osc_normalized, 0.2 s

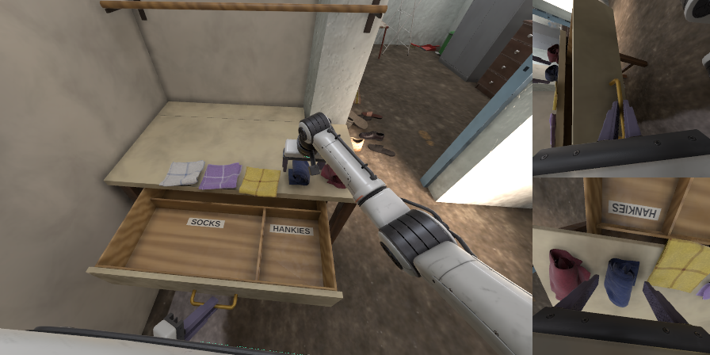R 660 -67 829, 37 0 -93, -1 100 0, 102. L 240 177 658, 73 -41 -55, -61 -1 -79, 11. Base. Head 6 49. Camera 149 8 1354, 66 7 -75, 10 -100 0

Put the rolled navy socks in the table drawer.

[0.036, -0.003, -0.101, 0.000, 0.000, 0.000, -0.60, 0.000, 0.000, 0.000, 0.000, 0.000, 0.000, 1.00, 0.000, 0.000, 0.000, 0.000, 0.000]
